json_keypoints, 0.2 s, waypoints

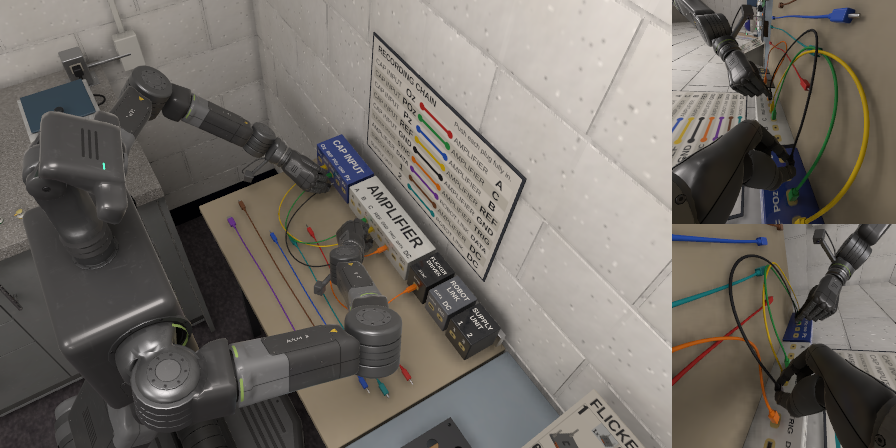R 547 78 51, 70 4 -71, 1 100 7, 0, tips 13 37 124, 18 57 126, 6 45 63, -10 43 56, -22 41 51. L 547 301 49, 71 -4 -71, -1 100 -7, 0, tips 17 -37 125, 16 -58 127, 7 -45 63, -10 -43 56, -22 -42 51. Base. Camera 80 -592 1209, 30 52 -80, 87 -49 0
{"right": {"points": [462.2, 73.3, 135.9, 546.6, 68.2, 50.2, 546.9, 88.2, 51.5], "thumb": [12.6, 37.2, 124.1], "index": [18.2, 56.8, 125.6], "middle": [6.0, 45.1, 62.5], "ring": [-10.0, 43.2, 55.7], "little": [-21.6, 41.5, 50.5]}, "left": {"points": [462.6, 306.3, 134.1, 547.3, 310.9, 48.6, 547.5, 291.0, 50.1], "thumb": [16.9, -36.8, 125.4], "index": [16.2, -58.0, 126.5], "middle": [6.8, -44.8, 62.7], "ring": [-10.2, -43.3, 56.0], "little": [-22.2, -42.1, 51.1]}, "base": [0.0, 0.0, 0.000]}

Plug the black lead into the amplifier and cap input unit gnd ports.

{"right": {"points": [462.5, 73.1, 133.6, 547.0, 69.0, 47.8, 547.1, 89.0, 49.3], "thumb": [17.7, 47.2, 121.1], "index": [18.2, 46.8, 121.6], "ring": [-10.1, 43.3, 55.5], "little": [-21.2, 41.5, 50.5]}, "left": {"points": [462.5, 307.0, 132.7, 547.1, 311.4, 47.2, 547.2, 291.4, 48.7], "thumb": [17.3, -47.9, 122.2], "index": [17.7, -47.2, 123.1], "middle": [6.8, -44.8, 63.5], "ring": [-10.7, -42.8, 55.5], "little": [-21.9, -42.1, 51.5]}}
